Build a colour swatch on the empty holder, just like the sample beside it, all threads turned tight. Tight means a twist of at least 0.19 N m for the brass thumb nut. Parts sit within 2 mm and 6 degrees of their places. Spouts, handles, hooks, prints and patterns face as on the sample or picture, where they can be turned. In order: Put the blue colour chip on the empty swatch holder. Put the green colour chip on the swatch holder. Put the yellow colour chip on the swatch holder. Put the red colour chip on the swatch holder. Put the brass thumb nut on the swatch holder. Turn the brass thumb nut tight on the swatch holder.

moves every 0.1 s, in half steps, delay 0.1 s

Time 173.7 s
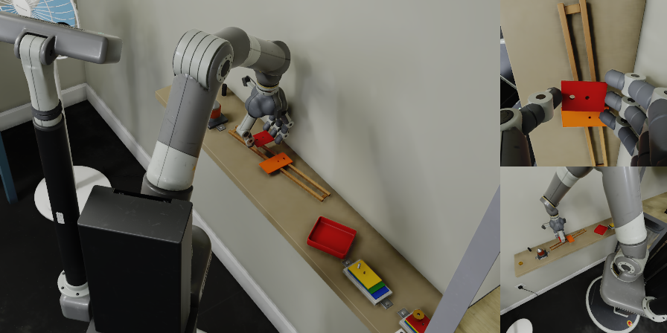C546 R538831600501600501585498553055t500460676i530535678m500538678r470535677e496712526

R543464424500534500500t500508499i500497500m500492499r500498500
R548474414500538500500
R550484407498540501500
R553492405498538501500t500507499m500493499
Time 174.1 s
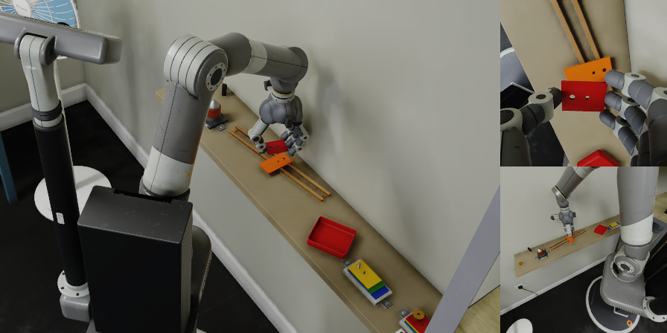C546 R547824582501600501596499528055t500460676i530535678m500538678r470535678e493707515

R553496405500538500500t500506499r500499500
R551498406499538498500m500494499
R551498406497538500500t500505499i500498499
R554500406498538501500
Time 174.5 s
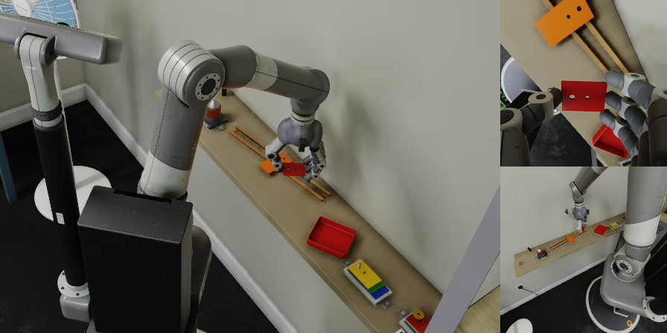C546 R559823561501600501600499499055t500460676i530535678m500538678r470535678e491705507

R554500406498540501500
R553500405497540500500t500506499
R551500406499538498500t500507499m500493499
R551502406499538498500i500497500
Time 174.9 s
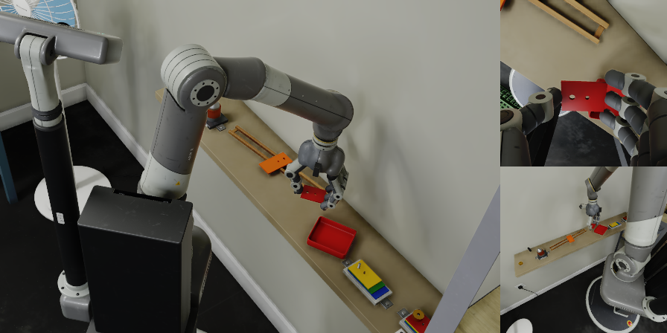C546 R571823540501600500595500468055t500460676i530535678m500538678r470535678e493705503

R553502405500538500500
R553500405500538500500
R553500405499538498500
R553502408497538500500
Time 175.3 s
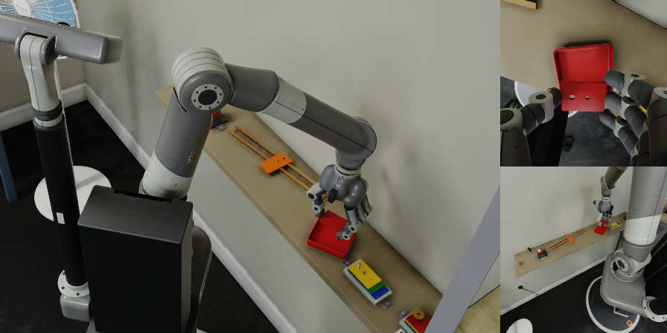C546 R582823518500600501581500442055t500460676i530535678m500538678r470535678e497705502

R550504410497538500500
R545506420499532498500
R536506432499524498500t500506499i500498500
R527510451499514498500
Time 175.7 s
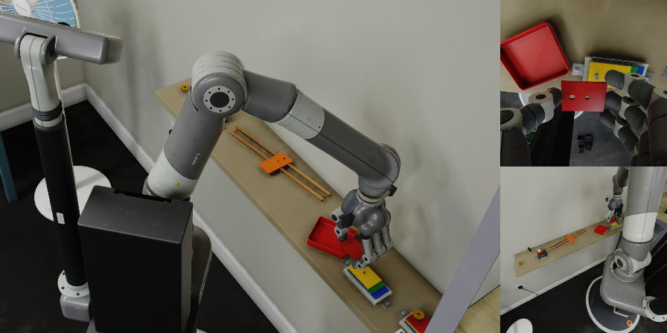C546 R592824501500600500565500424055t500460676i530535678m500538678r470535678e505708503

R520514467500506500500t500505499
R508516482500502500500m500494499
R502514496
R498508501499500498500
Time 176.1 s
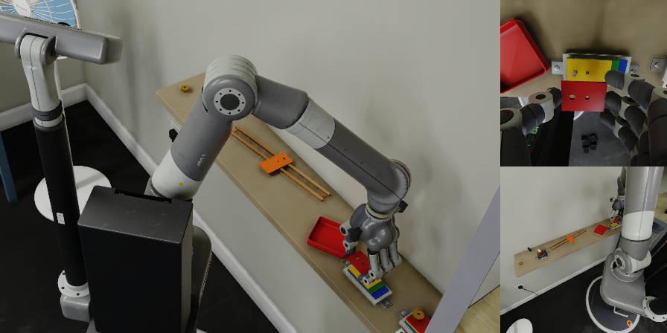C546 R596828493500600500559500419056t500460676i530535678m500538678r470535678e510710503

hold
hold
R503504503
R508508506
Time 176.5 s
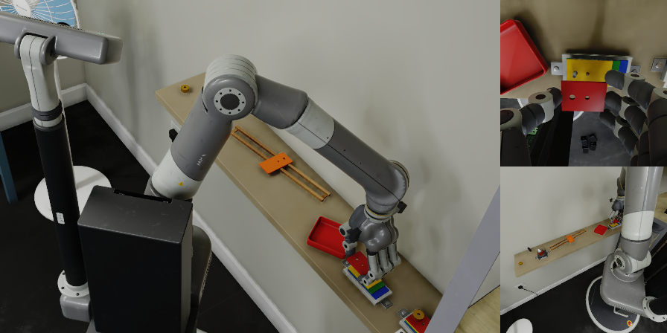C546 R596828493500600499559499419056t500460676i530535678m500538678r470535678e510710504

R512512508499500498500
R513514510
R511518509499500498500
R509522508499500498500
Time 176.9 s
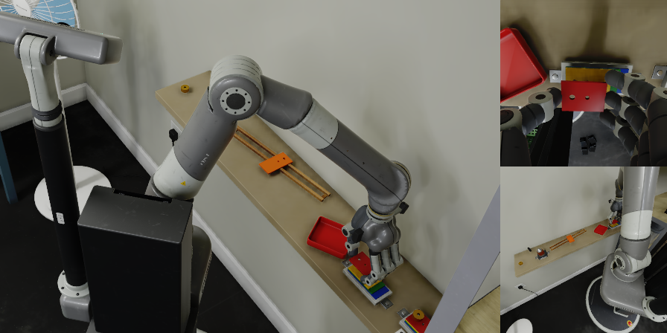C546 R598831495501600499559498419056t500460676i530535678m500538678r470535678e513711505

R505518503
R502510499
R499508498e502500493
R500508500
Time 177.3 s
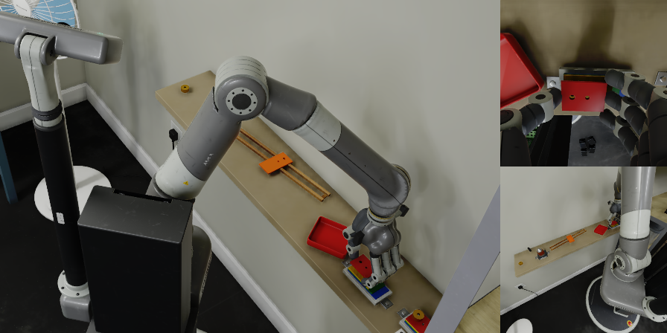C546 R599835496501600498559498419056t500460676i530535678m500538678r470535678e516712507

R500508500499500498500
R498508501497500497500
R498508501495500497500
R498506501493500495500
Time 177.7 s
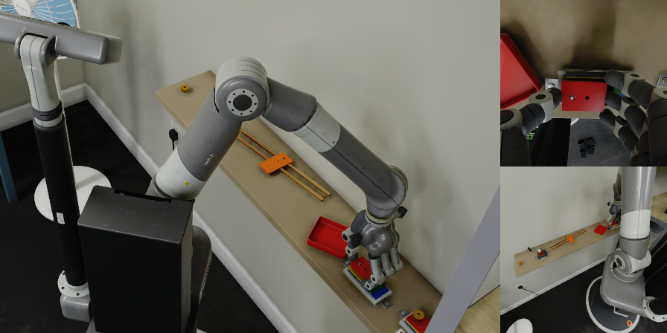C546 R599837496503600497559496419056t500460676i530535678m500538678r470535678e516712506

R500506503493500495500
R498504501496500495500
hold
hold
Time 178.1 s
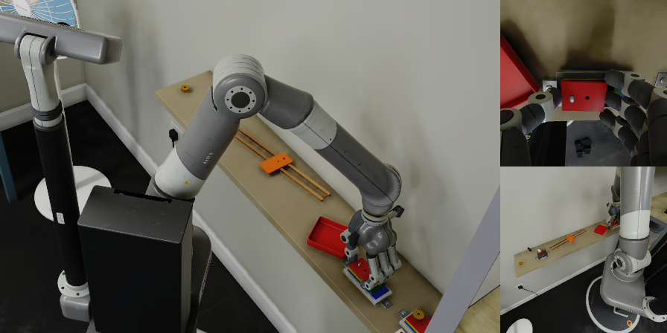C546 R599838496506600493559491420055t500460676i530535678m500538678r470535678e515712508

hold
Rt500504499m500495499
Rt500501500i500499500m500498500r500499500
Rt500499500i500501500m500501500r500501500
R500502500498500501500t500498500i500503500m500502500r500503500
Rt500497500i500504500m500504500r500504500
Rt500496500i500505500m500505500r500505500
